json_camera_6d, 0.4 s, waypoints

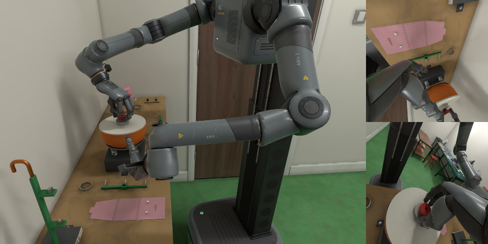R -231 -26 885, 0 90 44, 91 19 -38, 40, tips 17 18 123, 26 75 124, 6 75 124, -13 40 67. L -166 105 753, -54 -46 71, 1 -84 -54, 96, tips 17 13 122, 29 -106 123, 6 -107 124, -18 -107 121. Base. Camera 579, 0 -90 -44
{"right": {"position": [-0.231, -0.026, 0.885], "rotation": [0.424, -0.393, 0.816, 0.906, 0.188, -0.380], "gripper": 0.040, "thumb": [0.017, 0.018, 0.123], "index": [0.026, 0.075, 0.124], "middle": [0.006, 0.075, 0.124], "ring": [-0.013, 0.040, 0.067]}, "left": {"position": [-0.166, 0.105, 0.753], "rotation": [-0.843, 0.285, -0.455, 0.007, -0.842, -0.540], "gripper": 0.096, "thumb": [0.017, 0.013, 0.122], "index": [0.029, -0.106, 0.123], "middle": [0.006, -0.107, 0.124], "ring": [-0.018, -0.107, 0.121]}, "base": [0.000, 0.000, 0.000]}

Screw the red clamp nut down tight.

{"right": {"position": [-0.229, -0.027, 0.885], "rotation": [0.311, -0.421, 0.852, 0.950, 0.137, -0.279], "gripper": 0.040, "thumb": [0.016, 0.018, 0.123], "index": [0.026, 0.075, 0.124], "middle": [0.006, 0.075, 0.124], "ring": [-0.013, 0.040, 0.066]}, "left": {"position": [-0.166, 0.105, 0.753], "rotation": [-0.844, 0.284, -0.455, 0.008, -0.842, -0.540], "gripper": 0.096, "thumb": [0.018, 0.014, 0.121], "index": [0.029, -0.106, 0.124], "middle": [0.006, -0.107, 0.124], "ring": [-0.018, -0.107, 0.121]}, "base": [0.000, 0.000, 0.000]}
